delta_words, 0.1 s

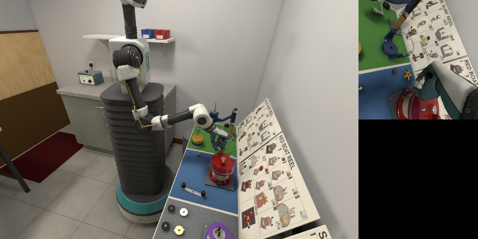R 226 591 711, 10 96 -25, 93 0 38, 7, tips 15 32 124, 15 63 125, 7 44 65, -10 41 58, -21 41 53. Base. Camera 712, 1 51 86, 100 -2 0

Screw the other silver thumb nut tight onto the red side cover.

R left 12 up 32 near 27 ccw 4 tipleft 1 close 7t501512497i502488497m500501498r499501498l500501499
